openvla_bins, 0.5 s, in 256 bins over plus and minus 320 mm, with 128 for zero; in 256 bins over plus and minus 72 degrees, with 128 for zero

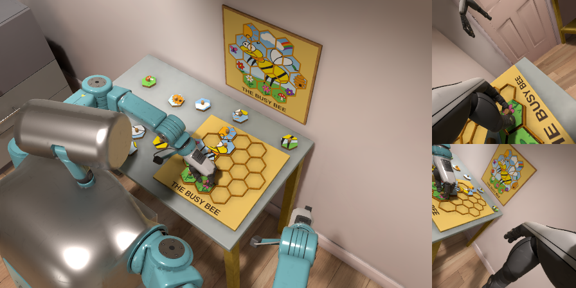R 196 231 954, 5 59 80, 40 -75 53, 96, tips 15 -12 123, 21 106 124, 4 106 125. L -38 121 1238, 5 60 80, -88 -35 31, 8, tips 16 -31 124, 16 -64 126, 7 -45 63. Base. Camera 1104, -5 -60 -80

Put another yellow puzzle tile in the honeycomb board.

128 128 128 128 128 128 255 128 128 128 128 128 128 128 128 128 128 126 125 128 128 128 33 127 129 128 128 128 128 128 128 131 128 128 128
